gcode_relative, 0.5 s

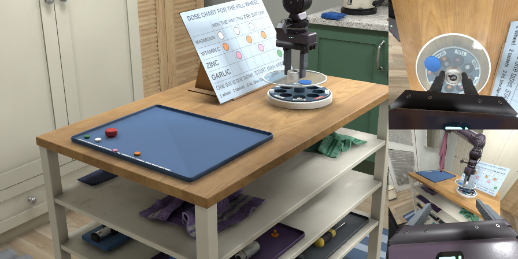R 357 -198 183, 9 97 -23, 96 -2 28, 110. L 508 227 98, 0 1 -100, 63 77 0, 41. Base. Camera -1182 374 564, 93 9 -36, 8 -100 -4

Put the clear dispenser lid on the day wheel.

T2 G91 G1 X21.8 Y-15.7 Z-0.1 A0.2 B0.0 C11.9 S33.3
